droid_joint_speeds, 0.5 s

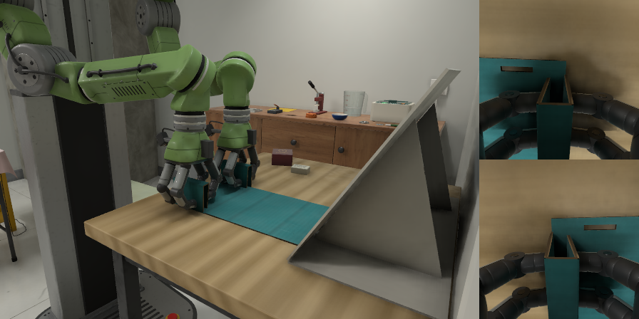R joints -28 2 19 76 136 120 71, 440 -19 5, 2 -5 -100, -10 99 -5, 13, tips 18 -13 127, 18 17 126, -18 17 127, -18 -12 129. L joints -10 -9 19 88 140 120 66, 422 135 1, 2 -1 -100, -12 99 -1, 13, tips 18 12 127, 18 -18 127, -18 -18 127, -18 11 129. Torso joints 784. Base. Camera 891 -385 262, -64 72 -27, 75 66 1

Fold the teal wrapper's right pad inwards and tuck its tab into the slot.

[0.00, -0.01, 0.01, 0.01, -0.01, 0.02, -0.01, 1.00, 0.000, -0.010, 0.006, 0.000, 0.018, 0.010, 0.000, 0.018, 0.009, 0.000, -0.030, 0.020, 0.00, -0.01, 0.02, 0.01, -0.02, 0.03, -0.01, 1.00, 0.000, 0.015, 0.009, 0.000, -0.027, 0.015, 0.000, -0.027, 0.017, 0.000, 0.035, 0.028, 0.000, 0.000, 0.000, 0.000]
